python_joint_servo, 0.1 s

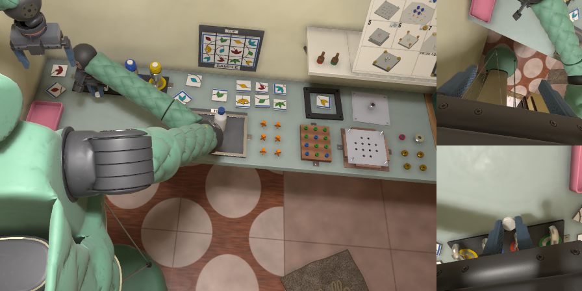R joints 32 27 -52 108 42 -105 67, 645 -70 928, -1 0 -100, 17 98 -1, 21. L joints 164 -2 -140 135 -17 33 -126, 444 -36 1347, 0 0 -100, 0 -100 0, 110. Torso joints 897. Camera -303 -366 2200, 47 -10 -88, -11 -99 6
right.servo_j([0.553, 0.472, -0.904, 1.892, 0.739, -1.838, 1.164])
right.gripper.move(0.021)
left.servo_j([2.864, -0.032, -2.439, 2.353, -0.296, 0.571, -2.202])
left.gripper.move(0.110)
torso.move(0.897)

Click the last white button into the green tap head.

right.servo_j([0.622, 0.412, -0.903, 1.789, 0.745, -1.839, 1.130])
right.gripper.move(0.011)
left.servo_j([2.865, -0.032, -2.438, 2.353, -0.295, 0.572, -2.202])
